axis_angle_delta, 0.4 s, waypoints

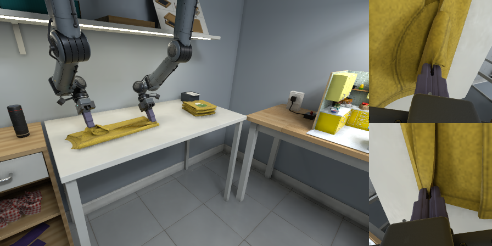R 213 -161 29, -57 -6 -82, 81 8 -58, 5. L 237 162 64, -53 -6 -85, -84 -8 53, 3. Base. Camera -649 332 417, 70 -60 -38, -64 -77 5

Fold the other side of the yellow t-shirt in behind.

right position: 0.0 0.0 0.0; gripper: 0.7
left position: -0.3 0.0 -0.9; rotation: 0.15 0.98 -0.16 0.5; gripper: 0.0
base: 0.0 0.0 0.0
